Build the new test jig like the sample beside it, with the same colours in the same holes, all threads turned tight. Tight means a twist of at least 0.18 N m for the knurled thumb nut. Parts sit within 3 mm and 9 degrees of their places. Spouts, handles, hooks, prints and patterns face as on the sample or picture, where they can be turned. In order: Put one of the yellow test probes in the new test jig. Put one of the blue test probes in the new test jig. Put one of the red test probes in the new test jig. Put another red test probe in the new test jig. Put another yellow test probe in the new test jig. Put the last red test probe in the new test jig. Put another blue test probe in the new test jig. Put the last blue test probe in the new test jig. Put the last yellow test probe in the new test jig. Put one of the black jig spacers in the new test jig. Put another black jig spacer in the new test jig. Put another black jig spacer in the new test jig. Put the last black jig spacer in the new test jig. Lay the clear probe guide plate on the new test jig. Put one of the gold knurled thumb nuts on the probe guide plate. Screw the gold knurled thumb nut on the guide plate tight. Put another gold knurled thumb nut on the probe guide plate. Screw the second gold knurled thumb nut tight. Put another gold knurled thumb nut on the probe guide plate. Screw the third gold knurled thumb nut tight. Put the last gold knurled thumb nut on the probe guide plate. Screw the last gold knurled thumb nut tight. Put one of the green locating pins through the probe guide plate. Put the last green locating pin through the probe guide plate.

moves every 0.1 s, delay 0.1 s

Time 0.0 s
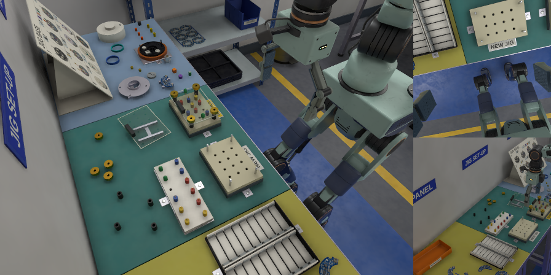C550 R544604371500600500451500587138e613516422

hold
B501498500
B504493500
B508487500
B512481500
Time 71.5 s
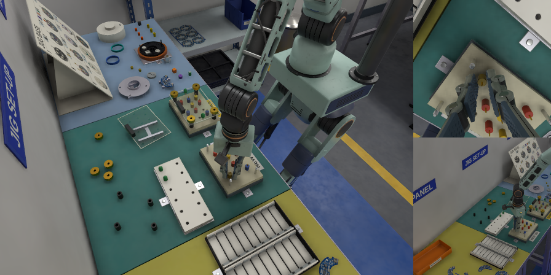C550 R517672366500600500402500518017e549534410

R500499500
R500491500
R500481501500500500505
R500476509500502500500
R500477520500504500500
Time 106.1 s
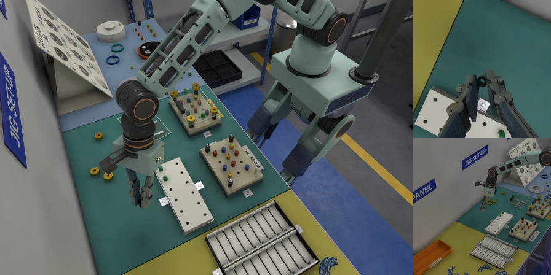C550 R461659339490596475407499536014e526555407

R552501521501486499500
R551500521501486499500
R550500521501486499500
R551500520501486499500
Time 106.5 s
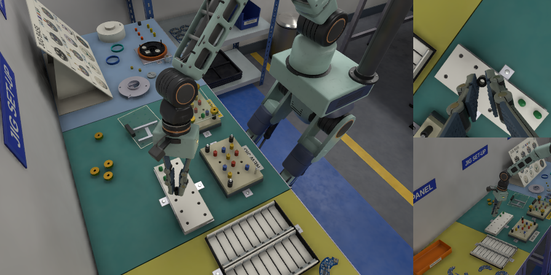C550 R483659348495596474401499517014e534541416

R551500520501486499500
R551500520501486499500
R550500520500486499500e519484515
R550500520500486499500e519484514
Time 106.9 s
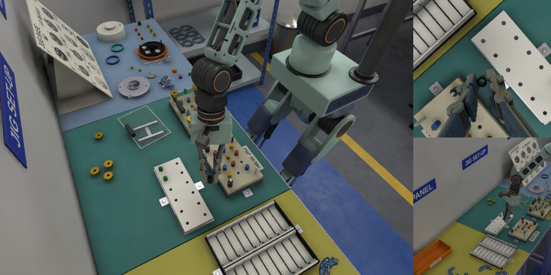C550 R505659357500597474400499496014e542531424

R550499520501487499500e518486514
R549499519501487499500e518487514
R548500519500487499500
R538500515500489499500
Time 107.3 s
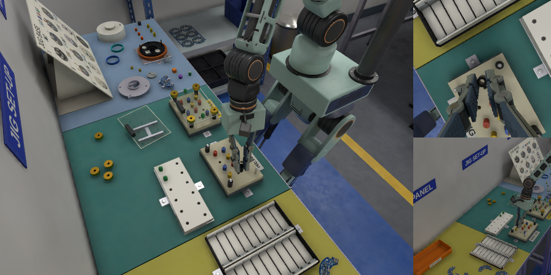C550 R526659366505597474403499476014e551525430

R526500511501492499500
R514500505
R505501501
R500501500
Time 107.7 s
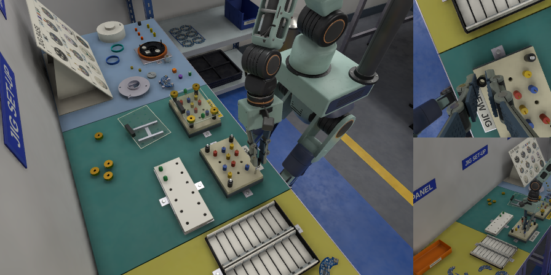C550 R536659370508597476406500467014e555522434

hold
hold
hold
R499506498
R499512497
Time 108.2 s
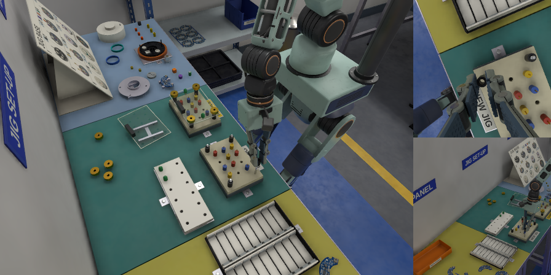C550 R536659370509597476406500467014e555522434

R500514498
R501512499
R501514500
R500519499
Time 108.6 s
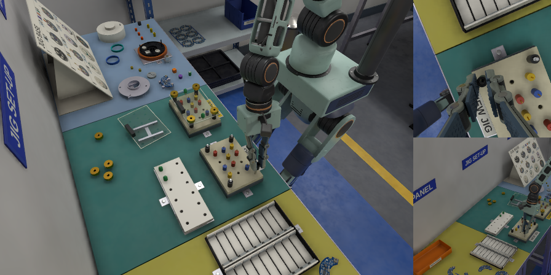C550 R536664369509597476406500467014e551524431

R499517499
R500513499
R500508499
hold
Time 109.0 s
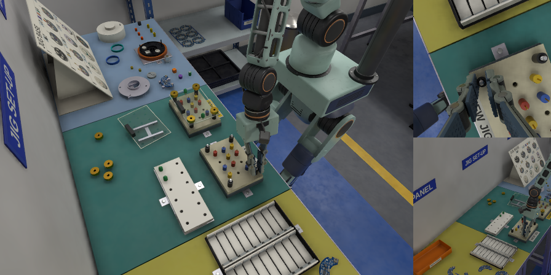C550 R536671369509597476406500467014e546528427

hold
R500502499500500500510
R500502499500500500506
hold
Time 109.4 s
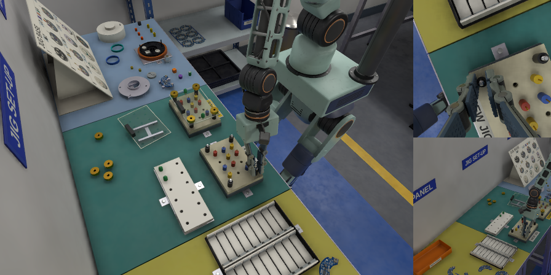C550 R536671369509597476406500467015e546528427

hold
R500493500
R500482500
R492477504500502500540
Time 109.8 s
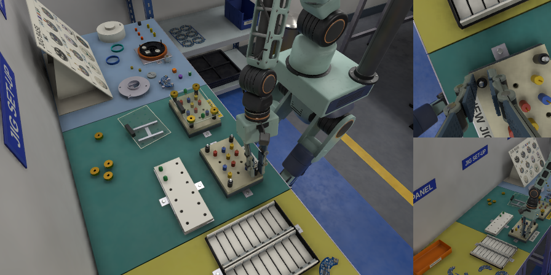C550 R536671369509597476406500467020e546528427

R478480510501507501540
R465487515503512501540
R457494519504516500540
R453499521503517500500
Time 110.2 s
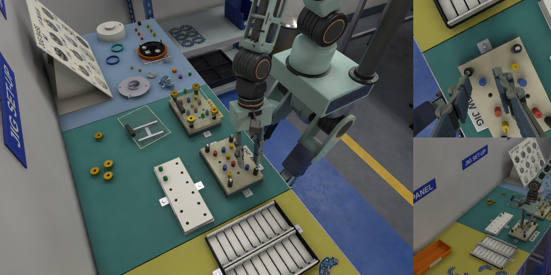C550 R528663373505597477403500476043e551524433

R453501521503517500500
R453501521504517501500
R453501521504517501500
R453500521504517500500
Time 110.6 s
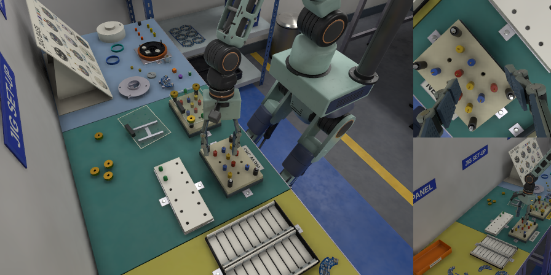C550 R507662382500598481400501502070e547526433

R452500522504518500500
R453501521504517500500
R453501522504517500500
R453500522504517499500
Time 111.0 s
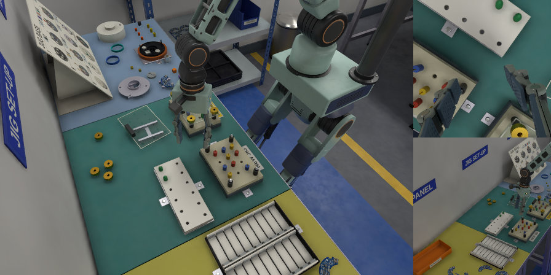C550 R486662391497599487404500527070e540530432

R453500521503517499500
R453501521503517499500
R453501521503517499500
R453500521503517499500
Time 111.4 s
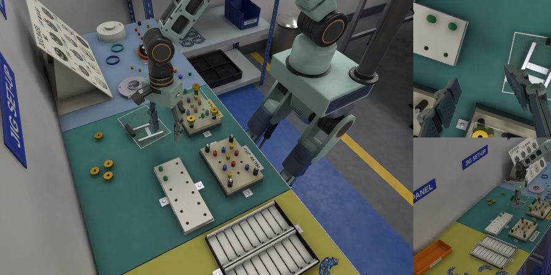C550 R466662400497600493414501551070e531537430

R453500521503517499500
R453502521503517498500
R454504521503518498500
R463508517502514499500
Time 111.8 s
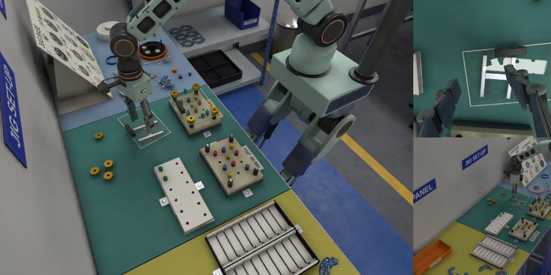C550 R446662409499600498430501571070e520548429

R479514509500507500500
R491515504500502501500
R497509501
hold
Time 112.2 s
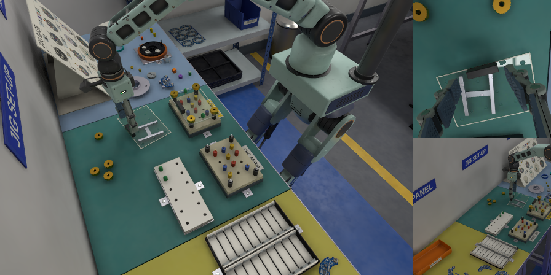C550 R435668414501600500440501580070e512559429

hold
hold
hold
R500508500
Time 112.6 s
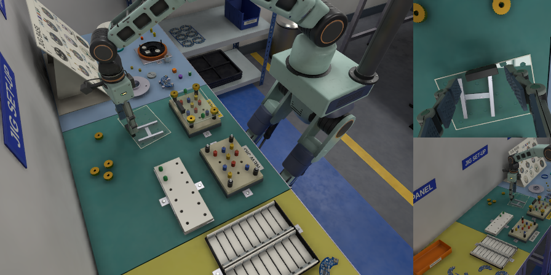C550 R435668414500600500440500580070e512559429

R500516500
R500519500
R500515500
R500508500
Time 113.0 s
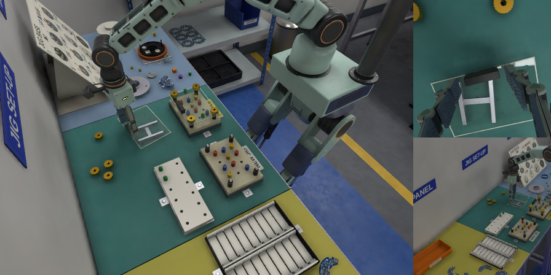C550 R435674414500600500440500580070e510562428

hold
hold
R500500500500500500460
R500500500500500500460
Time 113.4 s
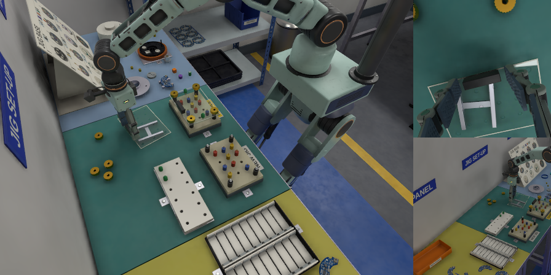C550 R435676414500600500440500580070e510563428

R500500500500500500460
R500500500500500500460
R500500500500500500490
R500500500500500500490
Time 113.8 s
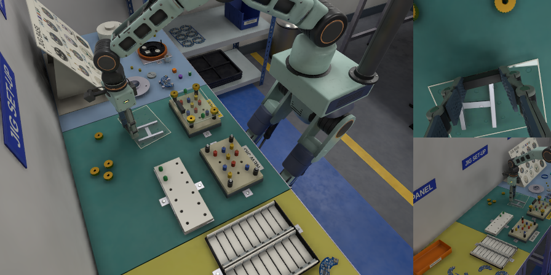C550 R435676414500600500440500580053e510563428

R500500500500500500490
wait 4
R500495500
R500488500
R500477500e507490498
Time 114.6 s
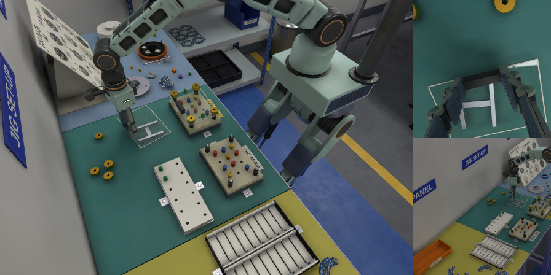C550 R435674414500600500440500580052e510562428

R501467499
R506460496
R513460493
R527474485500502499500
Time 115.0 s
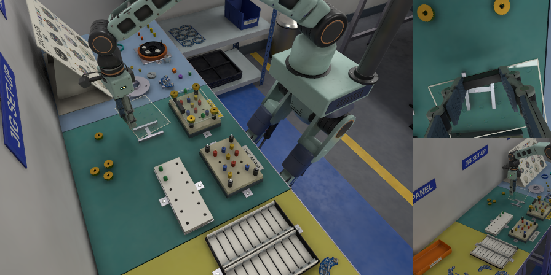C550 R436660413499600500440500580052e514555428

R539490478501503499500
R544499474501503499500
R545499474500503499500
R545500475500503499500
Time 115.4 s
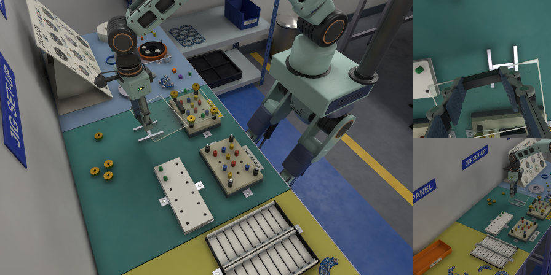C550 R453656404500600500443500582052e525544425

R544500475500503499500
R544500475500503499500
R544499475500503499500
R544499475500503500500
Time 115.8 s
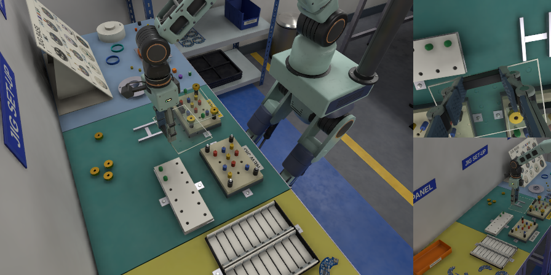C550 R472656393500600500447500585052e537536421

R545499474500503500500
R544499475500503499500
R544500475500503499500
R543501475500503499500
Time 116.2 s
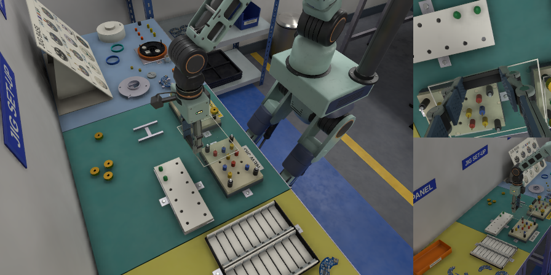C550 R491655382499600500452500587052e548530419

R541502477500502499500
R529507484500502499500
R515513491
R505511497
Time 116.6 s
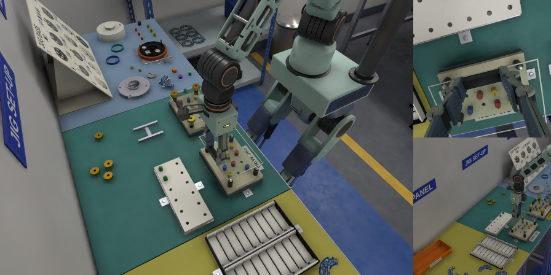C550 R506658374500600500455500589052e556528416

R501504500
R500500501
hold
hold
hold
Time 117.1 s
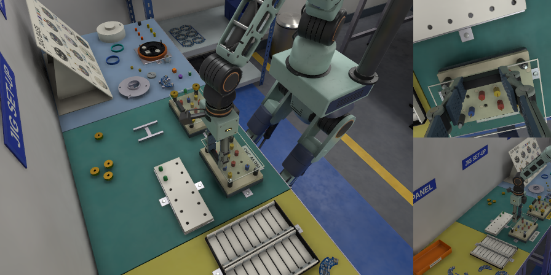C550 R507660374500600500455500589052e555529415

R500504500
R500508500
R500510500
R500508500
R500507500
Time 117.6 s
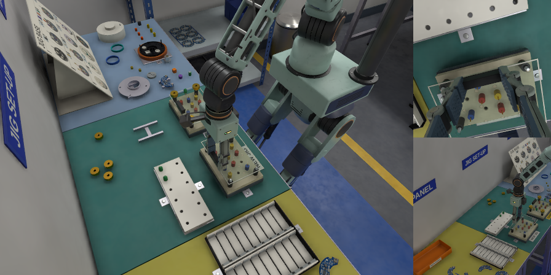C550 R507663374500600500455500589052e554530413

R500507500
hold
hold
hold
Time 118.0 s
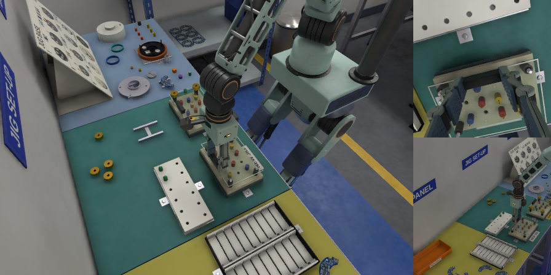C550 R507665374500600500455500589052e553531412

hold
R500501500500500500512
hold
hold
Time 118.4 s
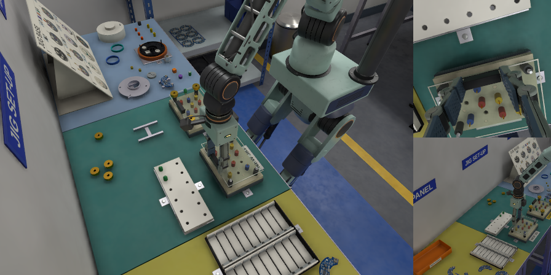C550 R507666374500600500455500589060e553532412

hold
R500496500
R500488500
R492483500500498500475
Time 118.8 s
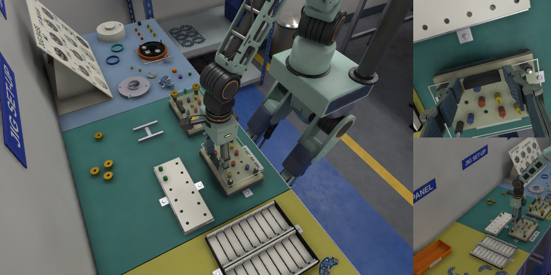C550 R507664374500600500455500589065e553531412

R478484499500494501500
R463489499499490502500
R452495499498487502500
R447500499498486502500
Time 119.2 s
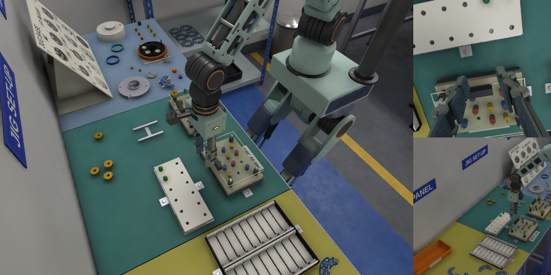C550 R496658373498600499445500584039e551531415

R445501499498485503500
R446500498498485503500
R447500499498485503500e471520500
R446501499497485503500e470523502
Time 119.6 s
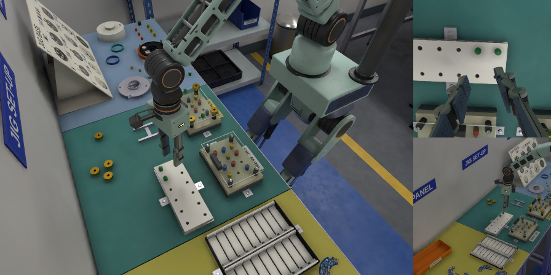C550 R472658372496600496428500569040e538539415

R446500499497486503500
R446500499497486502500
R446500498497485502500
R445501499496485502500
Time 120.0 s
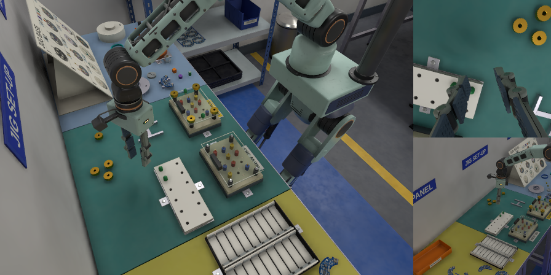C550 R449658372495599491414500552040e524550416

R445500498496486502500
R453509499497488502500
R466526499498491502500
R480535499498495502500
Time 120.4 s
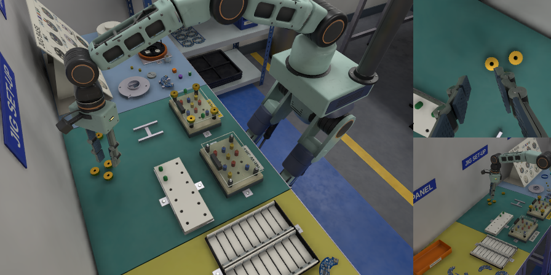C550 R428661372496599486406501534040e510571418

R491532499
R498520499
R500508499
hold
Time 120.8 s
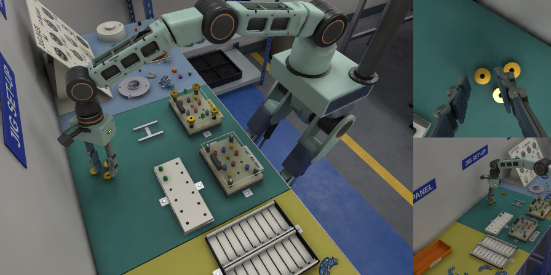C550 R425673371496599485405501531040e505584418

R500500500
hold
hold
hold
R500507499
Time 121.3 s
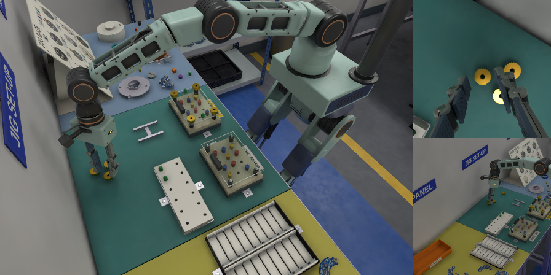C550 R425673371495599485405500531040e505584418

R500514499
R500517500
R499513500
R500507500
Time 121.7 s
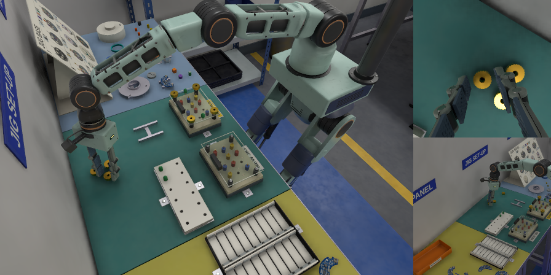C550 R425678371495599485405500531040e505586418

R500503500
hold
R500500500500500500460
hold
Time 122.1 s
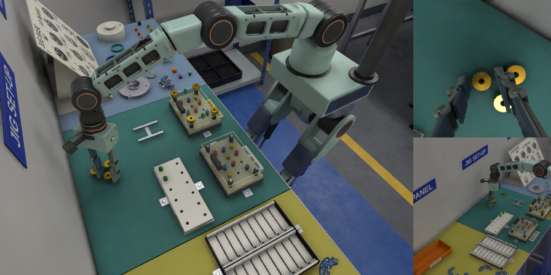C550 R424680371495599485405500531040e505587418

hold
hold
hold
hold
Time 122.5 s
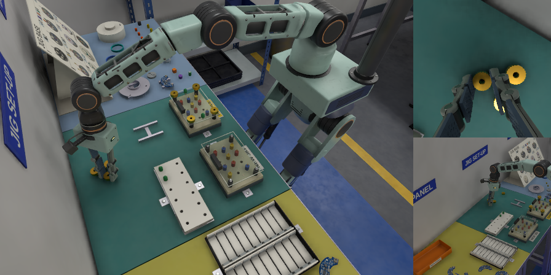C550 R425680371495599485405500531026e505587418

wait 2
R500496500
R500491500
R500480500
R501469500500499500500
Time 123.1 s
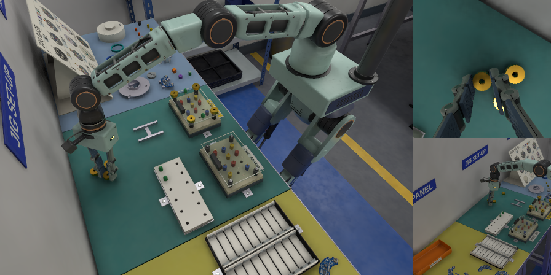C550 R424678371495599485405500531025e505586418

R507460502500496500500
R517460504501490500500
R532474507500481500500
R546490510500473499500
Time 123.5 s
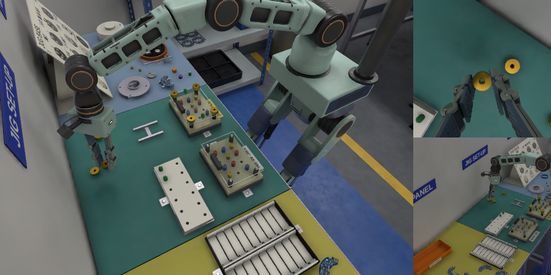C550 R428663372496599485403499524025e508574419

R552497512500470499500
R554498513501469499500
R554499513501469499500
R552499513500469499500
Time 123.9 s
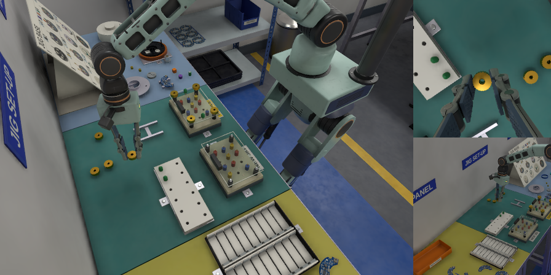C550 R449660377502599484402499482025e516553427

R552498512500469499500
R553498513500470499500
R553499513501470499500
R552499513501469499500
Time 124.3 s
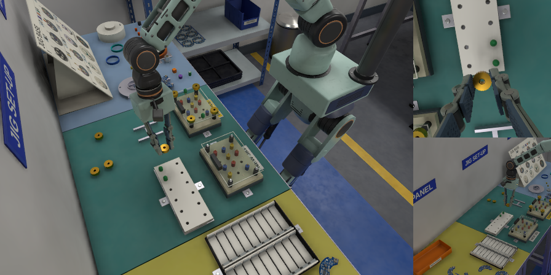C550 R471659383509599487420499440025e524541435

R552498512500469499500e520481507
R549498512500471499500e520482506
R540499510500476499500
R527500507501484499500
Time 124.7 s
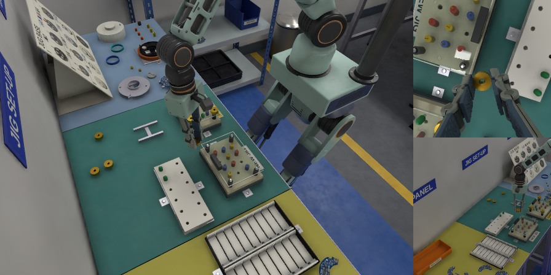C550 R494659388513599492455499411025e533533439

R514500503501492499500
R505500500500497500500
hold
hold
